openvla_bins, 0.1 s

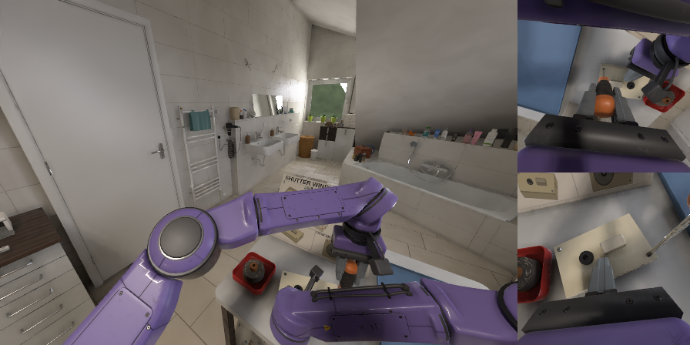R 139 374 504, 35 46 82, 85 21 -48, 0. L 216 248 419, 0 93 38, -95 -11 28, 29. Base. Camera 591, 0 -93 -38

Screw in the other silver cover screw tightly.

128 128 128 128 128 128 0 128 128 128 128 128 129 0 128 128 128
